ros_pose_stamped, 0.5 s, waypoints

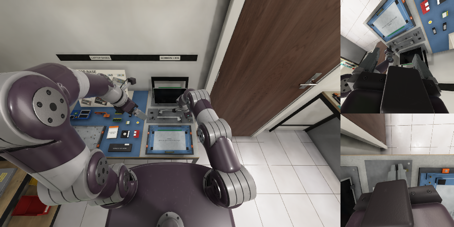R 559 -155 23, 6 -35 -94, -99 -17 0, 7. L 373 156 356, 20 -33 -92, 72 69 -9, 94. Base. Head 0 55. Camera 15 0 850, 57 0 -82, 0 -100 0
right_pose: {position: {x: 0.5585, y: -0.1549, z: 0.0226}, orientation: {x: 0.751, y: -0.635, z: 0.135, w: 0.116}}
right_gripper: {position: 0.0075}
left_pose: {position: {x: 0.3734, y: 0.1555, z: 0.3564}, orientation: {x: 0.378, y: 0.904, z: -0.115, w: 0.161}}
left_gripper: {position: 0.0940}
base: {forward: 0.0000, left: 0.0000, turn_left: 0.000}
head: {pan: -0.001, tilt: 0.959}

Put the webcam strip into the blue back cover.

right_pose: {position: {x: 0.5321, y: -0.1375, z: 0.0671}, orientation: {x: 0.806, y: -0.577, z: 0.101, w: 0.083}}
right_gripper: {position: 0.0077}
left_pose: {position: {x: 0.3731, y: 0.1556, z: 0.3566}, orientation: {x: 0.379, y: 0.904, z: -0.114, w: 0.161}}
base: {forward: -0.0002, left: 0.0000, turn_left: 0.000}
